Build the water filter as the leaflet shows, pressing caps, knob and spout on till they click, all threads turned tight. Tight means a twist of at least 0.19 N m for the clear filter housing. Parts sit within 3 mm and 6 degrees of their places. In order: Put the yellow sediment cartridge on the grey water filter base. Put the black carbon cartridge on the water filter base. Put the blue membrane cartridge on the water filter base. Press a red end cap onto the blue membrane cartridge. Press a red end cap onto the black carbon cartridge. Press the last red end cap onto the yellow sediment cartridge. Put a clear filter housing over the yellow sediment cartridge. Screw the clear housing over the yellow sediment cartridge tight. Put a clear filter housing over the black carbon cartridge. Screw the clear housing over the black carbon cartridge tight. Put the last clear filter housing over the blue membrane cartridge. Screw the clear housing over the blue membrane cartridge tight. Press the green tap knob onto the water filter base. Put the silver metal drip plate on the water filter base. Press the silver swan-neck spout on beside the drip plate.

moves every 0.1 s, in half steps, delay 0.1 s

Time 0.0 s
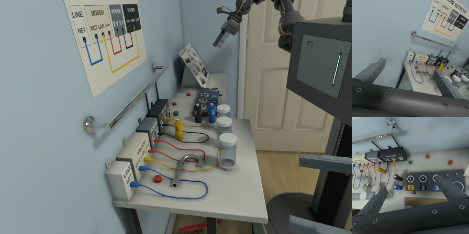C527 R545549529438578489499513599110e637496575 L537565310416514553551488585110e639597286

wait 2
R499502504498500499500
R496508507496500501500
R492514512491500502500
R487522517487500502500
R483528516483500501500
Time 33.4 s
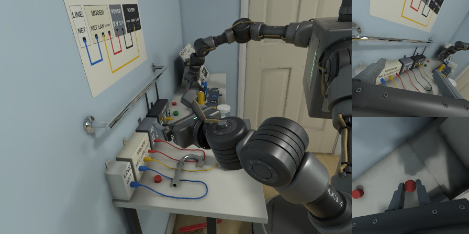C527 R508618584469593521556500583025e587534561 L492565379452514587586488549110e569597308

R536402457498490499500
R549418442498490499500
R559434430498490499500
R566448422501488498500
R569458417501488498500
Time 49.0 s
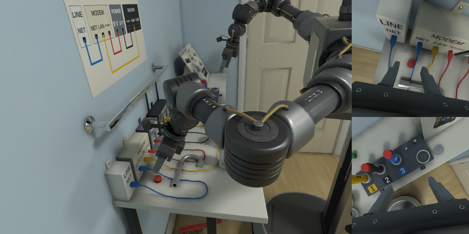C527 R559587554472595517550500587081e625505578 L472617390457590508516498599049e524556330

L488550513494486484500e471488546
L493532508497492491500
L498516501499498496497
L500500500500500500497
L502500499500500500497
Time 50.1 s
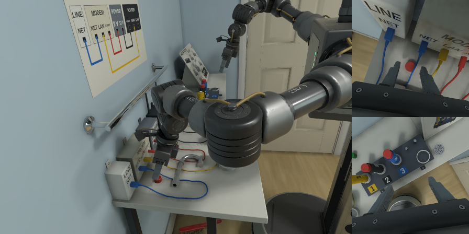C527 R559587554472595516550500587081e625505578 L470625392464593503509500600046e520555336

L499542502e499500504
L499538502e499498504
L499522502e498490501
Le499498502
hold
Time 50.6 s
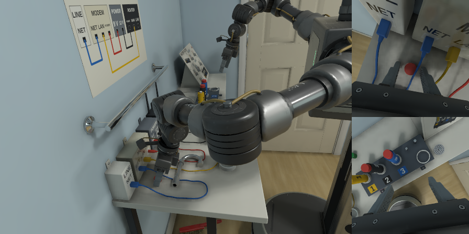C527 R559587554472595516550500587081e625505578 L470632392464593503509500600046e520554337

hold
hold
L500498500500500500469
L500498500
hold
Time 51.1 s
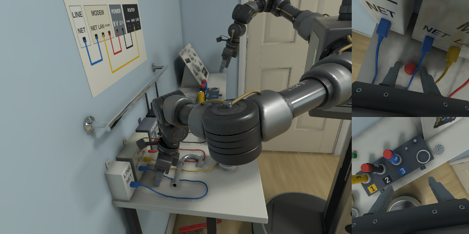C527 R559587554472595516550500587081e625505578 L470632392465593503509500600042e520554337

hold
hold
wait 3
L500474500
L508448500500502500500e498456491
Re502506501 L543436503500508500500e506434481
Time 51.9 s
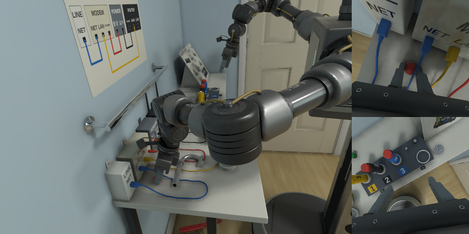C527 R559587554472595516550500587081e625505578 L470629392464593503509500600026e520551336

L582446504500514500500e514430473
L602452521500518500500e512428483
L602458543501520498500e498428512
L587460570499522498500e483424549
L570462592499524498500e474434573
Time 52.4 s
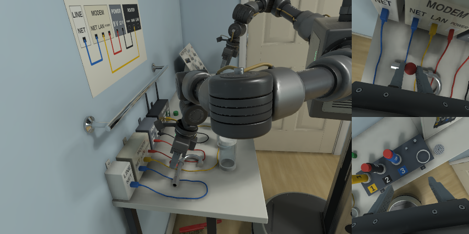C527 R559586554472595517550500587081e625505578 L489616397464593508522500598026e520534336

L553464608499526498500e471438596
L540466615500528500500e475442603
L534468617500528500500e479450602
L532468616500528500500e484462600
L532468616501528498500e489472597
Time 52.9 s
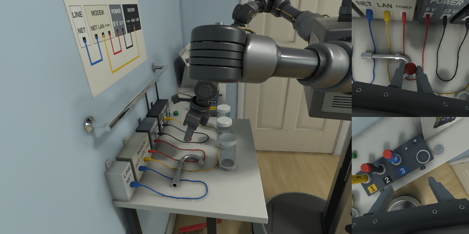C527 R559587554472595516550500587081e625505578 L501608424468593515543501590026e514520361

L532468616502528501500e494474594
L531468618502530501500e499478594
L534468617500530500500e503478593
L532468616500528500500e508480590
L532470616500528500500e512482591
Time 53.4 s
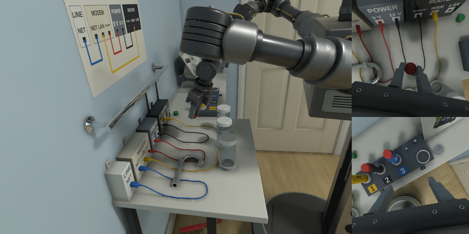C527 R559587554472595516550500587081e625505578 L508600453472594522564500577026e514515384

L532470614502528501500e517484589
L532470614502528501500e521484588
L532468614502526501500
L530468614500526500500
L532470616500524500500
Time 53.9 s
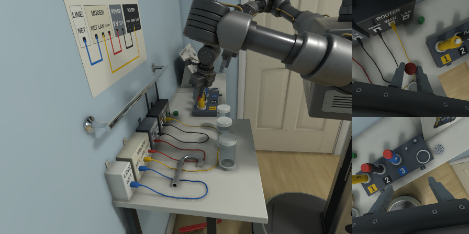C527 R559587554472595516550500587081e625505578 L516593481478593528580500561026e520511407

L532476616500524500500
L531494612502522501500
L527514602502520501500
L518536566502514501500
L508546530500508500500
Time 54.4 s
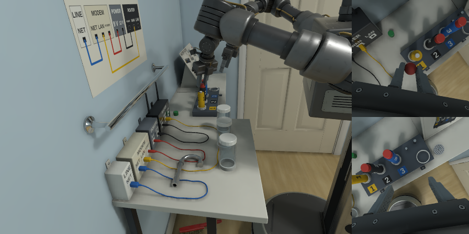C527 R559587554472595516550500587081e625505578 L523591508484594532590500544026e528514428

L501534504
hold
L501500498502500501500
hold
L501500498
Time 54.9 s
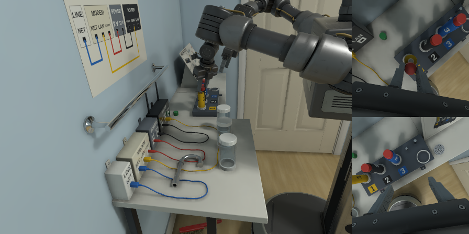C527 R559587554472595516550500587081e625505578 L523596510485593532591500542026e528517429

hold
L494502505
L490504520
L488510526
L493516517
